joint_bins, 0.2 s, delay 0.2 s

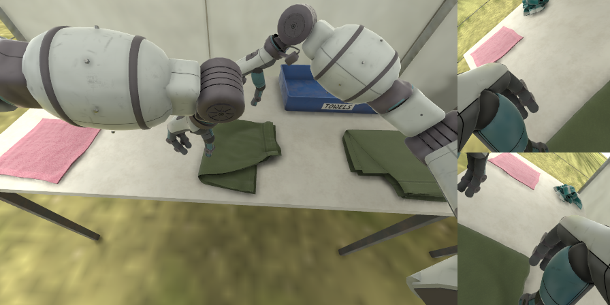R joints 82 53 -40 106 84 -77 -19, 717 -229 154, 0 -1 -100, 51 86 0, 50, tips 22 24 153, 30 93 155, 6 96 154. L joints 125 20 -100 122 72 -108 151, 577 -34 122, -2 -9 -100, -63 -77 8, 52, tips 21 -22 153, 30 -94 155, 6 -94 155. Torso joints 393. Base. Head -17 52. Camera 222 -22 537, 59 -18 -78, -29 -96 0

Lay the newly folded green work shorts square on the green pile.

130 121 124 123 124 127 127 114 128 128 128 128 128 128 128 128 128 130 125 123 126 133 131 137 111 128 128 128 128 128 128 128 128 128 129 128 128 128 128 128
